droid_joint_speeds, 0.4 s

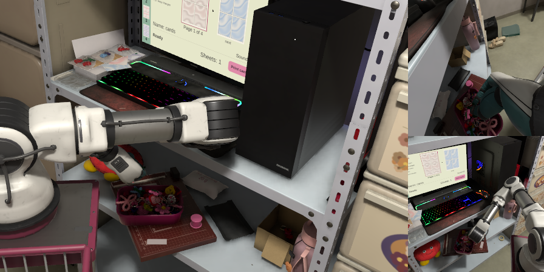R joints 81 91 58 139 40 -101 53, 627 -364 691, 70 -35 -63, -70 -54 -48, 0, tips 15 38 124, 16 56 125, 7 45 63, -10 43 55. Camera -472 -325 1518, 83 -17 -54, -15 -99 7

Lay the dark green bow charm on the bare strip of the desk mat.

[-0.11, -0.44, 0.65, 0.13, 1.20, 0.17, 0.43, 1.00, 0.000, 0.000, 0.000, 0.000, 0.000, 0.000, 0.000, 0.000, 0.000, 0.000, 0.000, 0.000]
